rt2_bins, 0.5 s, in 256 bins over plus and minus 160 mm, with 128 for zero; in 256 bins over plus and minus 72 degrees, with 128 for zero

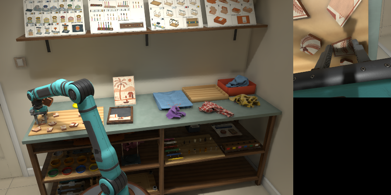R 155 705 34, 0 0 -100, -63 78 0, 51. Base. Camera -784 -725 905, 79 45 -42, 48 -88 -3

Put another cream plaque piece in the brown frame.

0 178 85 153 128 128 151 152 128 128 128
